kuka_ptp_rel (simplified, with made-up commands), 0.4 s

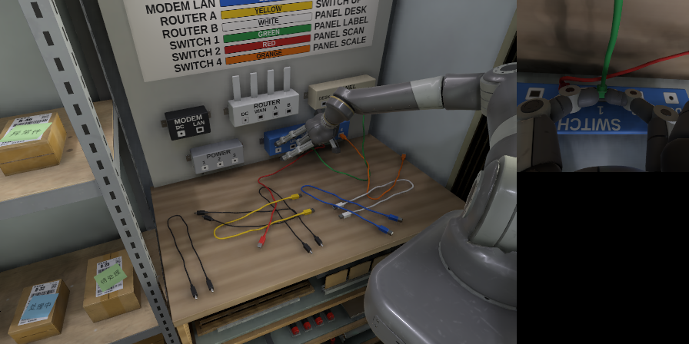R joints 69 86 70 90 -123 48 -57, 754 -279 79, 57 -8 -82, 18 98 3, 7, tips 0 -17 158, 30 127 155, 0 12 160, -30 126 156. Torso joints 885. Base. Camera 2 438 711, 68 -44 -59, -56 -82 -4

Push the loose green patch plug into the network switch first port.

PTP_REL {A1 -1.02, A2 0.37, A3 -0.10, A4 -1.86, A5 0.99, A6 -0.29, A7 -1.09}
GRIP(0.0)
SET_ring({ring_x 0.0, ring_y 1.0, ring_z -0.3})
